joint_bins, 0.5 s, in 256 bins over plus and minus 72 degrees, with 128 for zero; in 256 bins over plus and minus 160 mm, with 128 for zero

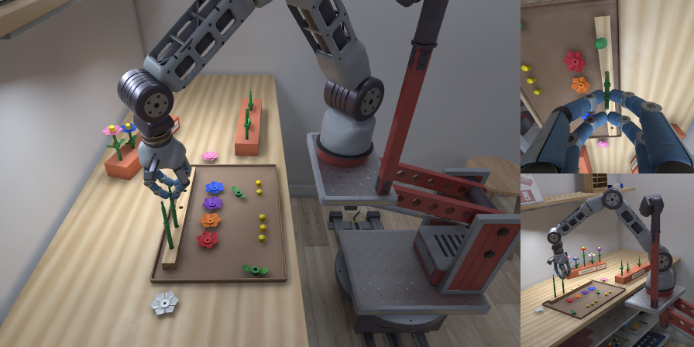R joints -36 32 95 -9 60 43, 769 296 138, -1 -17 -99, 100 -5 -1, 4, tips 18 -10 147, 18 10 147, -18 7 146, -18 -7 146. Torso joints 358. Base. Camera 576 927 658, -1 -80 -60, -100 1 1

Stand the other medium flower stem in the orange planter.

132 120 132 128 132 124 0 128 128 128 128 128 128 128 128 128 128 128 128 128 128 128 128
